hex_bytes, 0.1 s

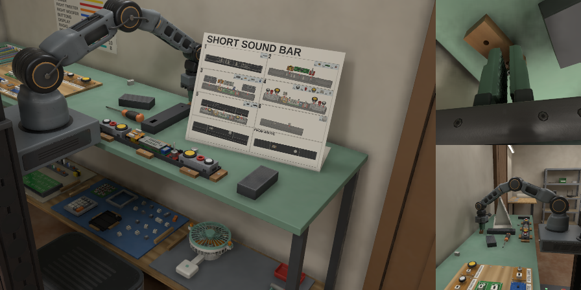R -69 654 1633, 0 100 0, -77 0 -64, 8. Base. Camera 695, 2 46 89, 100 -4 0

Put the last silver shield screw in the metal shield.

8598AC7A68018007BDFFF800800800
